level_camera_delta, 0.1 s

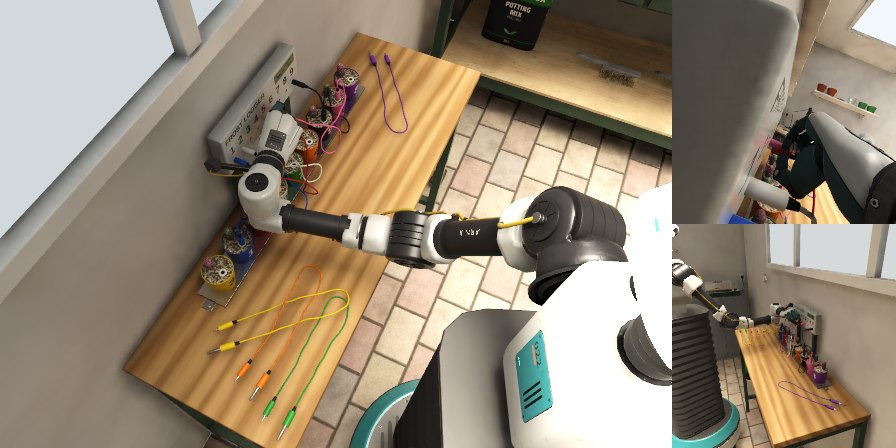R -133 870 768, 0 64 77, 32 -73 61, 0, tips 19 36 106, 19 56 108, 6 45 63, -11 43 55, -22 42 51. Base. Camera 1064, -1 86 51, 100 1 0

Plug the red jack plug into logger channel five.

R495500501500500500500t502516492i503483488m500500500r500500500l501500500 B500500500
